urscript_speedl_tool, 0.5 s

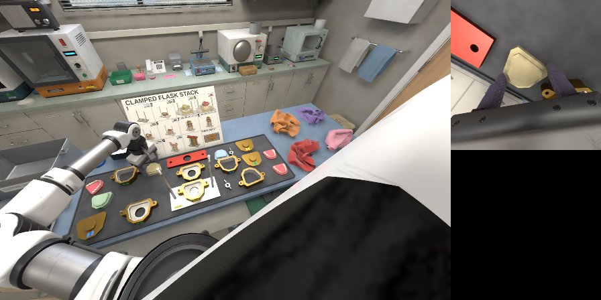R -345 577 405, 1 100 0, -37 0 -93, 69. Base. Camera 611, 0 75 66, 100 0 0

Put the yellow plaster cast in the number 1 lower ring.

speedl(in_tool([0.000, 0.000, 0.000, 0.00, 0.00, 0.00]), a=5)
rq_move(131)
set_base([0.000, 0.000, 0.000])
